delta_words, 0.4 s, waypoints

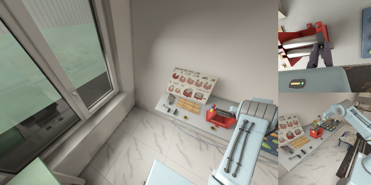R 767 619 422, 24 88 41, 87 0 -50, 15. Base. Camera 750, 0 67 74, 100 0 0

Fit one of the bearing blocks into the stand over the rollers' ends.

R right 3 down 1 near 3 tipaway 0 open 11 B500500500
